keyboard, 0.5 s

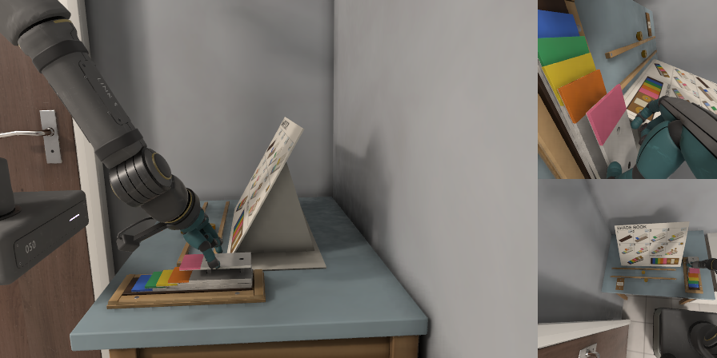R -88 267 631, 53 84 2, -5 1 100, 32, tips 13 9 92, 13 70 92, 5 38 53. Base. Camera 1101, -1 20 98, 100 3 0

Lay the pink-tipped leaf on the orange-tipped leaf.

> f7 x15
